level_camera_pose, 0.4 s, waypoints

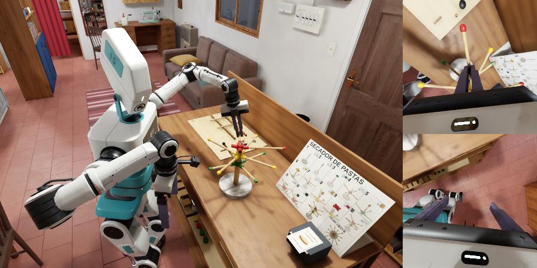R -98 659 540, 0 100 0, -10 0 -99, 128. L 197 684 1013, 25 96 -10, 96 -26 -10, 9. Base. Camera 949, 0 56 83, 100 -1 0
R475665385500600500490500401128 L549671503525596490596474490009 B500500500

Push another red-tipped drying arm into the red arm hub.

L549671502527596499596473487000
